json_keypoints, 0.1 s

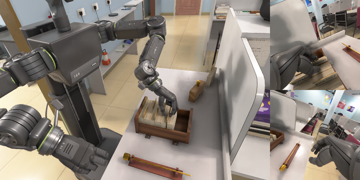R 501 -329 211, 10 41 -91, 99 0 11, 16, tips 13 25 104, 20 54 105, 5 54 105, -8 34 56, -18 33 50. L 560 -5 104, 16 -33 -93, -96 -26 -8, 12, tips 12 -28 104, 20 -52 105, 5 -53 105, -9 -35 48, -19 -34 45. Base. Camera 736 -470 598, -46 66 -59, 85 52 -8
{"right": {"points": [489.1, -377.6, 320.0, 483.1, -328.6, 209.1, 518.9, -328.7, 213.0], "thumb": [12.9, 24.9, 104.1], "index": [20.1, 53.6, 105.0], "middle": [5.0, 53.5, 105.2], "ring": [-7.9, 34.1, 55.7], "little": [-17.7, 33.0, 50.1]}, "left": {"points": [541.1, 35.1, 215.6, 545.0, -8.9, 102.9, 576.0, -0.7, 105.4], "thumb": [11.8, -27.8, 104.2], "index": [19.7, -51.9, 105.5], "middle": [4.9, -53.3, 104.9], "ring": [-8.7, -35.1, 47.9], "little": [-18.5, -34.2, 44.8]}, "base": [0.0, 0.0, 0.000]}

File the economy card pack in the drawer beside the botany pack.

{"right": {"points": [489.4, -377.3, 320.0, 483.2, -328.5, 209.0, 519.2, -328.5, 212.9], "thumb": [12.8, 24.9, 104.1], "index": [20.2, 53.5, 105.0], "middle": [5.1, 53.5, 105.3], "little": [-17.2, 33.1, 49.6]}, "left": {"points": [541.3, 35.2, 215.7, 543.1, -9.4, 102.8, 578.3, -0.1, 105.6], "thumb": [12.3, -25.5, 104.1], "index": [19.2, -53.8, 105.5], "middle": [4.9, -54.7, 104.9], "ring": [-8.7, -34.2, 52.1], "little": [-18.0, -33.8, 48.2]}, "base": [0.0, 0.1, 0.000]}
